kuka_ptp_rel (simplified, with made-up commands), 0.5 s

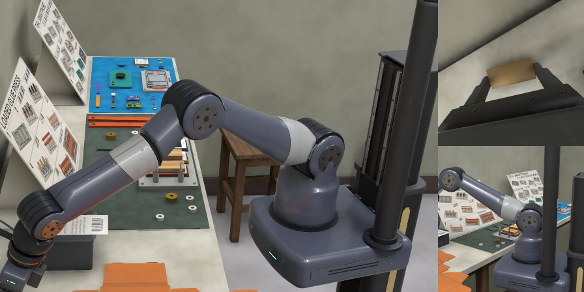R joints -13 69 41 -17 53 -134, 754 108 19, 33 -16 -93, -42 -91 1, 91. Torso joints 513. Base. Camera 817 1228 900, -35 -83 -44, -93 36 7

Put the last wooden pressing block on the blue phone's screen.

PTP_REL {A1 2.46, A2 -11.50, A3 9.54, A4 -0.17, A5 2.93, A6 2.08}
GRIP(81.9)
